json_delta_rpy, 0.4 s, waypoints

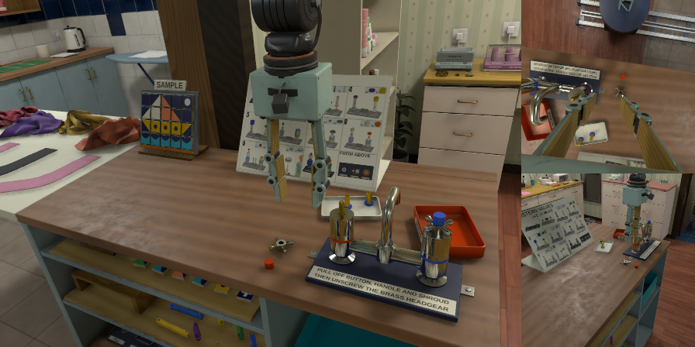R 741 -60 1016, 1 1 -100, -1 100 1, 63. Camera 141 -331 1399, 77 45 -46, 46 -88 -10

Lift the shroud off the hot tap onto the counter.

{"arm": {"position": {"x": 2.2, "y": -74.3, "z": 45.4}, "rotation": {"roll": -0.2, "pitch": 0.5, "yaw": -0.1}}}
